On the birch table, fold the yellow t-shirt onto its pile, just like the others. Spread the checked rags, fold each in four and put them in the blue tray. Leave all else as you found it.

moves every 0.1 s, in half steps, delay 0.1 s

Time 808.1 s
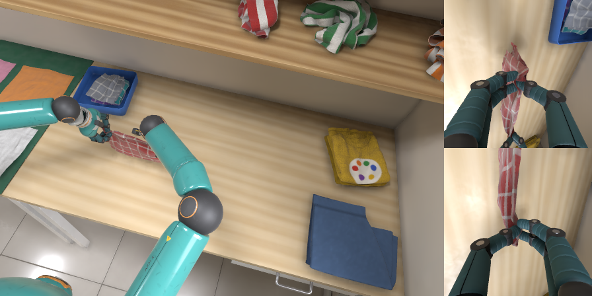C558 R467722394500593538520463591000t500496642i512506644m488507645e499653308 L415724405516593534520463591000t500505642i512493644m488493644e339658352

hold
hold
hold
hold
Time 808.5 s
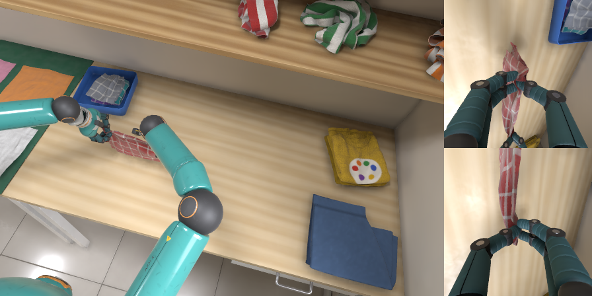C558 R467722394500593538520463591000t500496642i512506644m488507645e499653308 L415724405516593534520463591000t500505642i512493644m488493644e339658352

hold
hold
hold
hold
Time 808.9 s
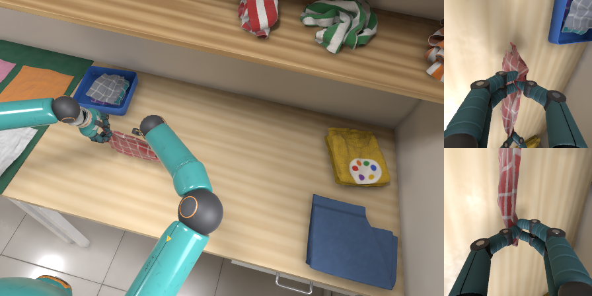C558 R467722394500593538520463591000t500496642i512506644m488507645e499653308 L415724405516593534520463591000t500505642i512493644m488493644e339658352

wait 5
R500506500 L500506500
R500510500502500499500 L499510498502500499500
R497514499 L501514497
R497514497502500499500 L501514497502500499500
R499514496504500499500 L501514496502500499500
